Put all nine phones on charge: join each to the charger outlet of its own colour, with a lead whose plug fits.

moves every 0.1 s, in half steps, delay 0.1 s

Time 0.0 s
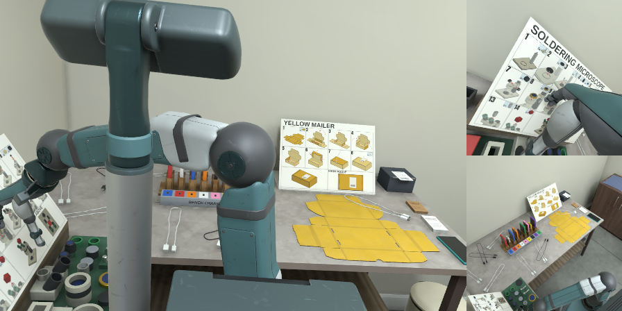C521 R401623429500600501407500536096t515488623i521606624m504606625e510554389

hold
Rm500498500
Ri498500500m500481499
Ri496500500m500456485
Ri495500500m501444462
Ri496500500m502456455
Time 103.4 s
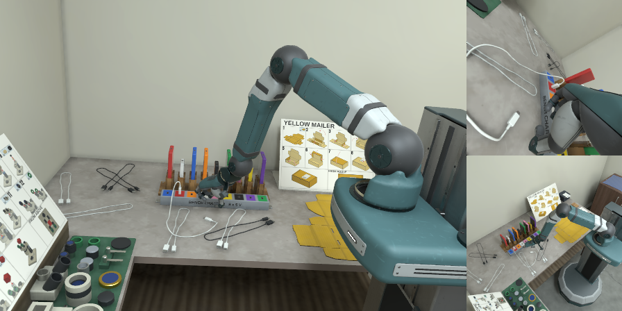C521 R498667557510597524415495553019t517523606i517569608m507544574e541535506

Rt500503500i500495500
Rt500504500i500495500
Rt500504500i500495500
Rt501504500i501495500
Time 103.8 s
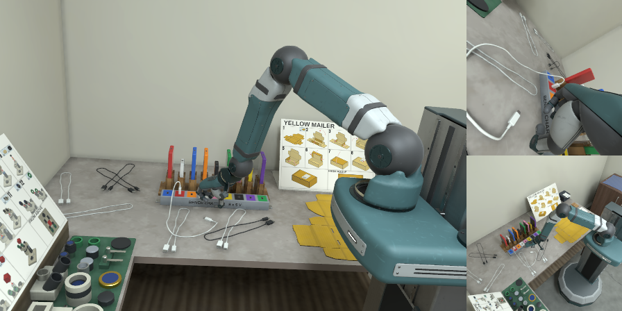C521 R498667557510597524415495553013t517525606i518564608m507544574e541535506

Rt501504500i501495500
R498500499t500501500i500495500
Rt499498500i500495500
Ri500495500
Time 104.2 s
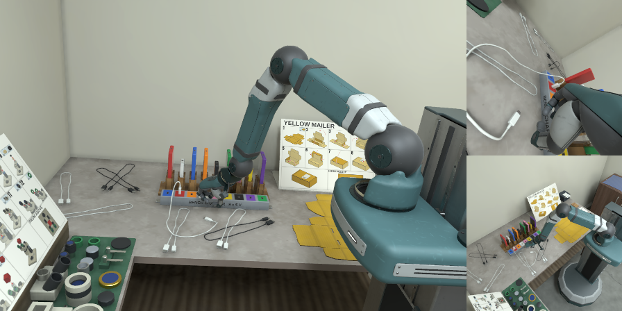C521 R498667557510597524415495553006t518529606i519558608m507544574e541535506

Rt500498500i501495500
Rt501504499i501498498
Rt502514495i502491493m500500498
Rt500505500i500498500m499500501
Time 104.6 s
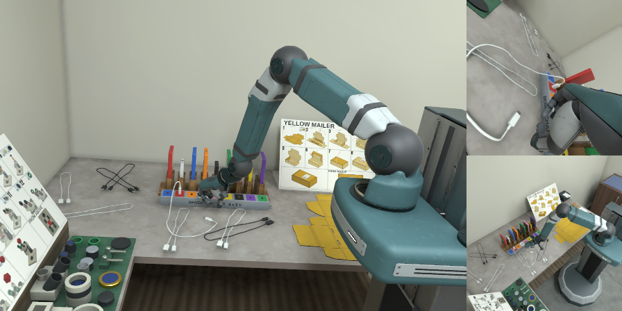C521 R498667557510597524415495553005t517528606i519553608m507544574e541535506

Rt500504501
Rt500501502
R498504494500498500500t500503501
R490520467500494500500t500504500
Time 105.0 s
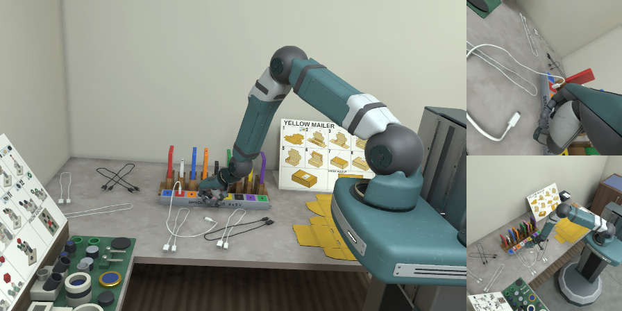C521 R498667557510597524415495553000t518535606i519550607m506543574e541535506

R484534446500492500500t500505500
R485534448501492502500t500505500
R488528460500494500500t500505500
R494524479t500502498i500497498m500500497
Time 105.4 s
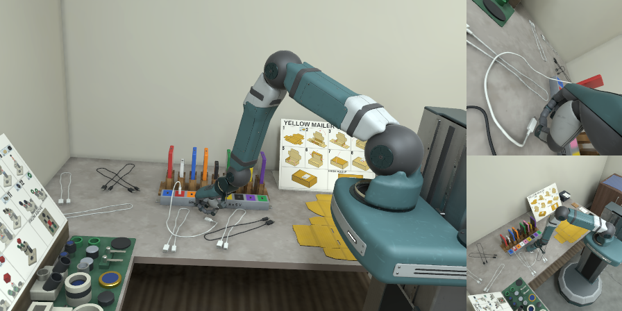C521 R495673548508597525413495548000t518539607i519551608m506544575e537539504

R498522492
R498518499500500500500m500500497
R499512502499502502500t500502499m500500497
R502504508492514507500i500498499m500500497
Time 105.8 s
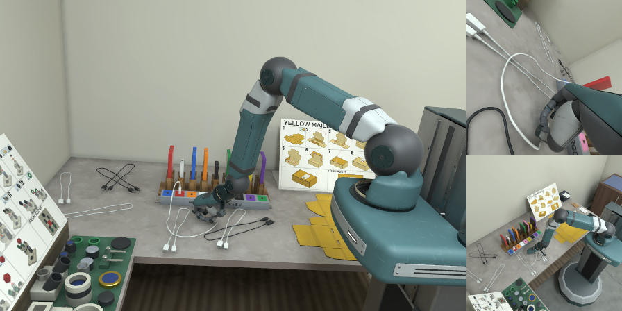C521 R494678545508597525412495547000t518539606i519551608m506544572e535543504

R505500511485524513500
R505500511483528513500i500499499m500500498
R505500511481530514500
R506498513481530514500t500502499
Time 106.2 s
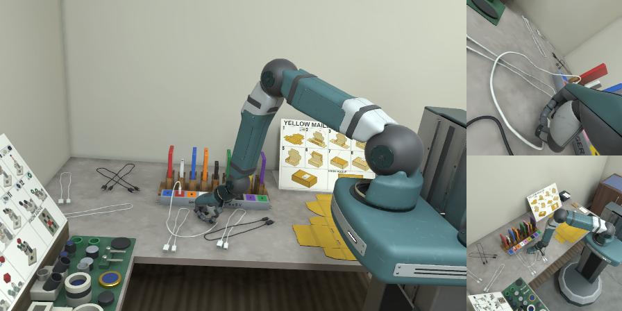C521 R495679547503599515421494560000t517539606i519551608m506544569e536544506

R506498513484530515500
R505500511486530517500
R507500508487530519500
R509500508489530520500t501506496i501494496
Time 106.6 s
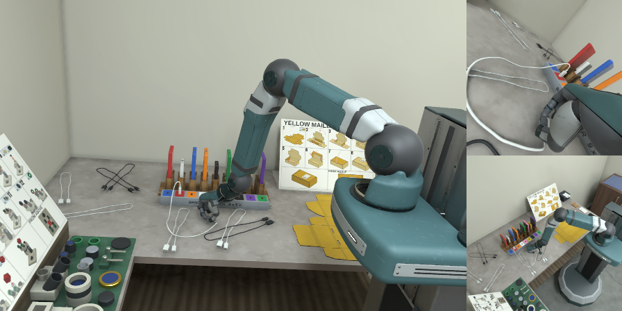C521 R496678549493600502437494578000t517539606i519551607m506544568e538544507

R509502508489528520500t502514491i503488491
R507502508489528520500t504521485i505481485m500500498
R506500507487528520500t504524482i505479482m500500497
R509500508490528522500t503521486i504482486
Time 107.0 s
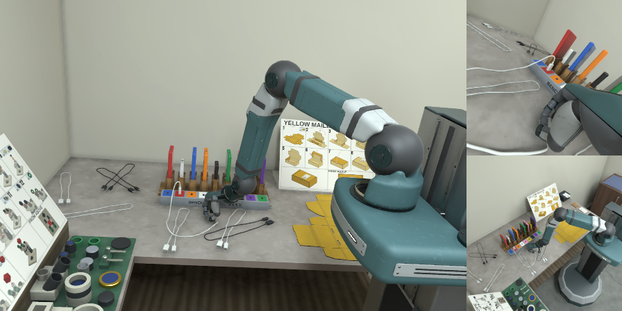C521 R497678550478597497457494590000t518540606i519550607m506544568e539545509

R511502507492528523500t503520487i504483487m500500497
R511502507493526525500t504522484i505481484
R511502507495526524500t504524481i505479481m500501498
R512504505495524526500
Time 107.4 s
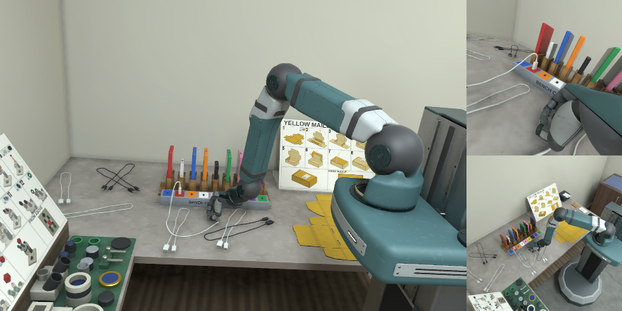C521 R498678552460592497479494597000t517541606i519550607m506544564e540547511

R512504505496524528500t505524481
R512504505496524530500
R514504506498522530500
R518504505499518525500
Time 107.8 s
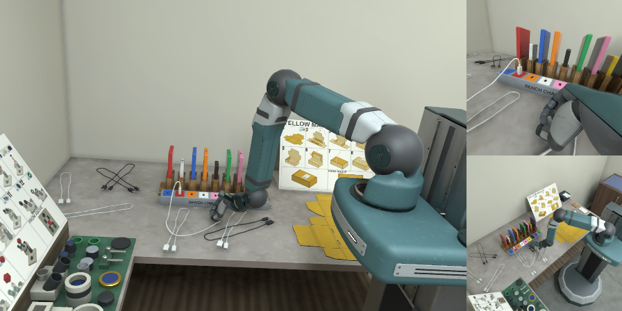C521 R499678553441581503498495600000t517541606i520550607m506545563e541552512

R522504504499516519500
R532504503499512511500
R534502502501508502500
R520498503
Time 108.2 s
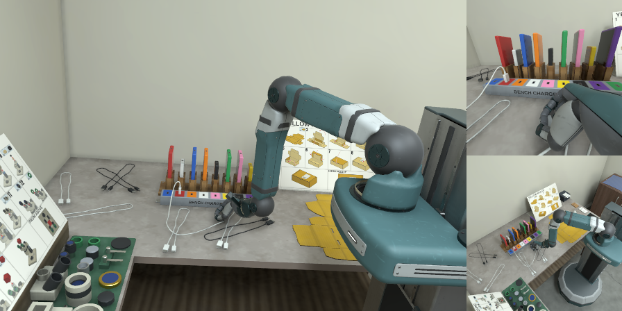C521 R504678555431572511511496599000t518541606i520550607m506545563e543556515

R503492503
R493480504t504523482i505479482
R493472504501498498500t504522482
R497476505506490486500t503514490i503489490m500500502
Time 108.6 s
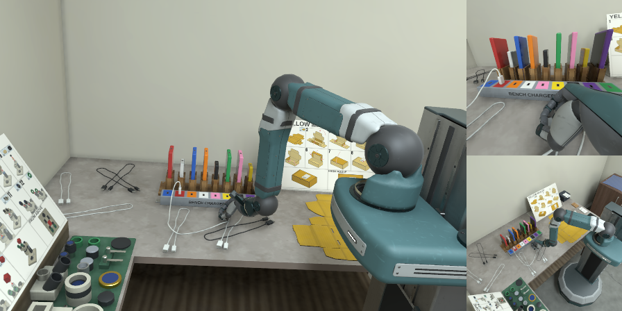C521 R506676555431572511512496599000t517541606i520550607m506545563e545553515

R500486506510484476500t500496498i499506498m500499505
R500492508510480472500t500485500i498518500m500499506
R500492508512480471500i498518501
R500492508512478471500t500486503
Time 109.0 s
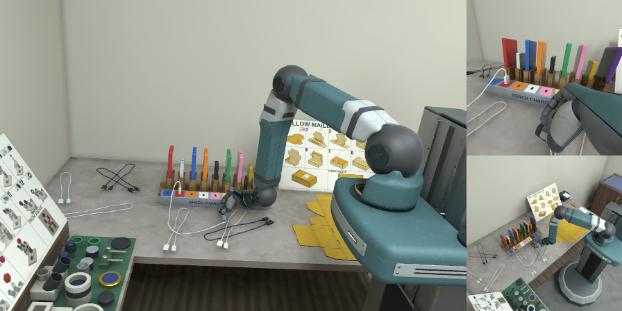C521 R506672557442581509501489599000t518538605i519555606m506544567e545547514

R502492506510478472500t499494501i499505501m500500505
R502492506511478474500t500497500m500500505
R502492508511478474500
R500492508511478474500
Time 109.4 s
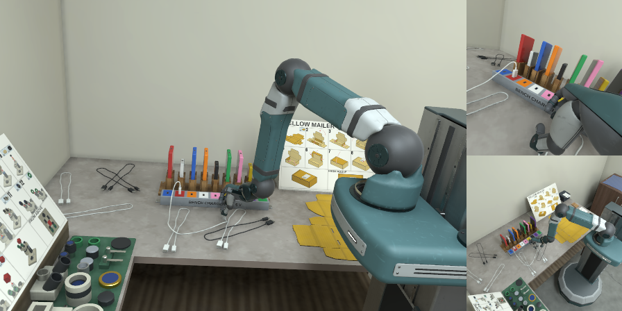C521 R507671558459591509481482597016t517525607i517569608m506544573e546543514

R502494506509478474500
R502494506509476474500
R502494506510478476500
R501496504504488486500
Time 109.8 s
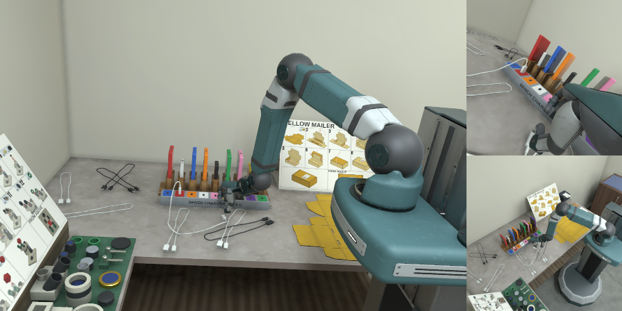C521 R508670560476597510461481590016t517525606i517569608m506544574e547540513

R501498502501496496500
hold
hold
R501498502503490491500
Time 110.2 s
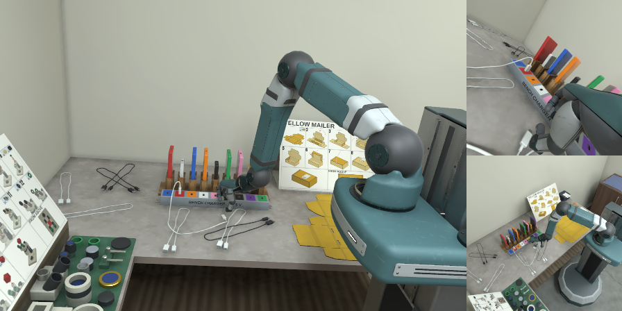C521 R509669560482598511455481587016t517525606i517569608m506544574e547539512

R501496504508480479500
R500494506509474474500
R502494506509474474500
R502494506510474476500
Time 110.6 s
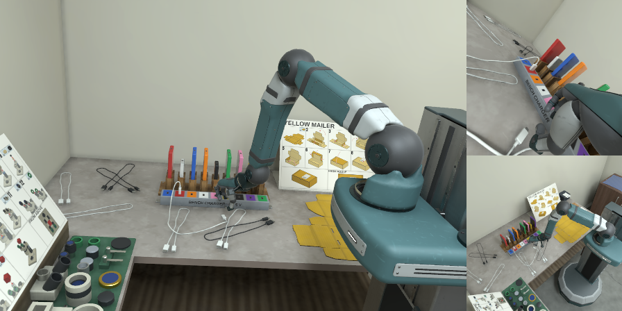C521 R509669561493599514442484580016t517525606i517569608m506544574e547537512

R502494506510474476500
R504494505508474477500
R504494505508476477500
R501498504504484486500
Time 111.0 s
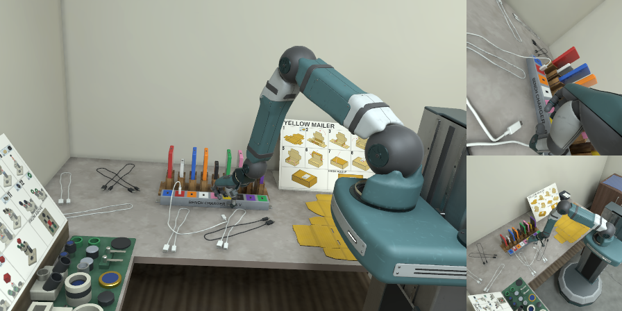C521 R510667563508597521425491566016t517525606i517569608m506544574e547535511

hold
hold
hold
R499506490507490496500
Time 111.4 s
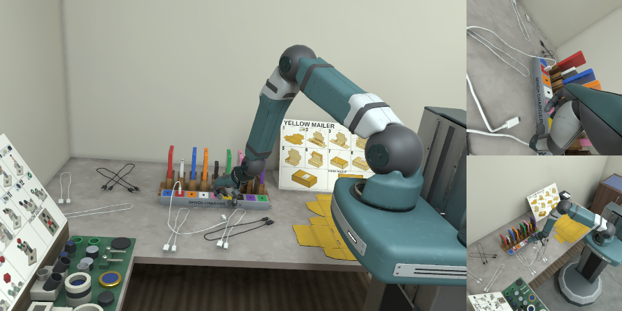C521 R511667564512596524420495560016t517525606i517569608m506544574e547535511

R499512482515480494500
R498516478519478492500
R498516478518478491500
R500516479520478490500
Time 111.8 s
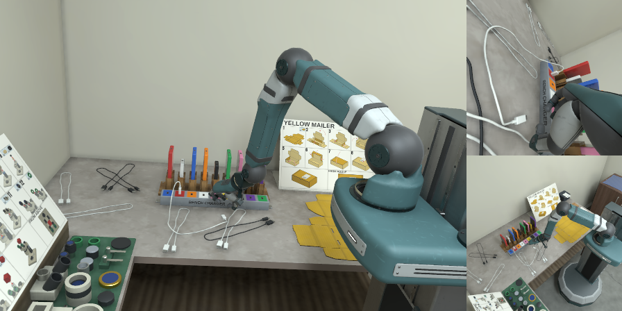C521 R510670560513592536413494548016t517525606i517569608m506544574e545537510

R500518479520478490500
R498518480520478490500
R498520480518480491500
R500522487511488495500
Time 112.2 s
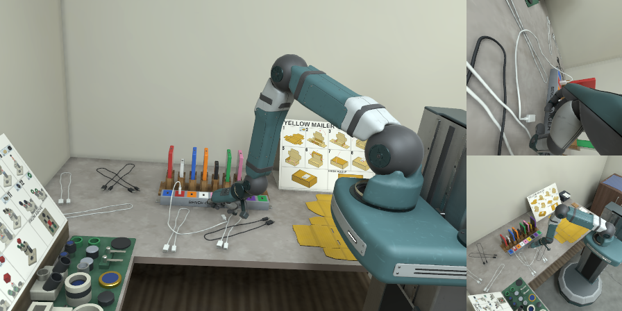C521 R510673556513585551405495532016t517525606i517569608m506544574e543541510

R500524494
R499520498502498499500
R500514500
R500506500500500500500
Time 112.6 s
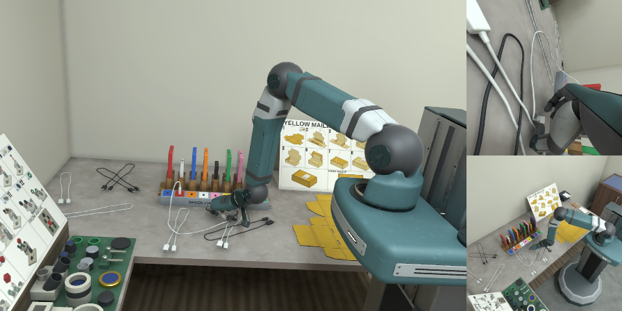C521 R510678555512583555404496528016t517525606i517569608m506544574e541546511

hold
Rt500500501
Rt501504501i501495500
hold
Rt501504501i501495500
